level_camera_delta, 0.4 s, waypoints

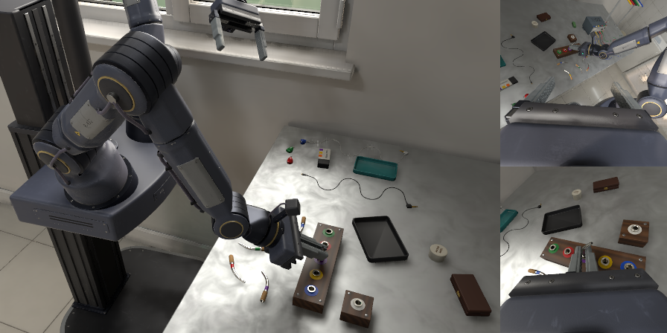R 146 658 609, 82 56 12, 5 13 -99, 7. L -17 360 959, 17 59 -79, -80 -38 -46, 110. Camera 710, 0 59 81, 100 0 0

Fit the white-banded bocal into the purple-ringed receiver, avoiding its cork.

R500500500500500500533
